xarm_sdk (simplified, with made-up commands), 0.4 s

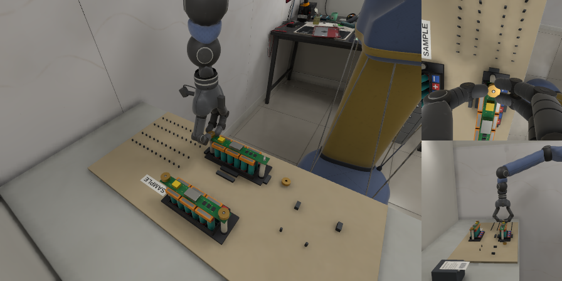R 720 -561 94, -1 1 -100, -100 5 1, 11, tips 0 -18 158, 15 14 159, -15 18 160. Base. Camera 1147 -312 529, -64 -37 -67, -46 88 -5
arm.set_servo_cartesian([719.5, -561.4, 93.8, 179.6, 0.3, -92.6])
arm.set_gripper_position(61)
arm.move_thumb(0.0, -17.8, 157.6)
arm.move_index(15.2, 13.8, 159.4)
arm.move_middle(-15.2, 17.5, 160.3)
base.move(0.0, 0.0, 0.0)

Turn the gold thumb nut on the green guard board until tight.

arm.set_servo_cartesian([719.7, -561.2, 93.8, 179.6, 0.3, -92.9])
arm.set_gripper_position(95)
arm.move_thumb(0.0, -21.4, 158.1)
arm.move_index(15.2, 17.9, 159.8)
arm.move_middle(-15.2, 20.9, 160.7)
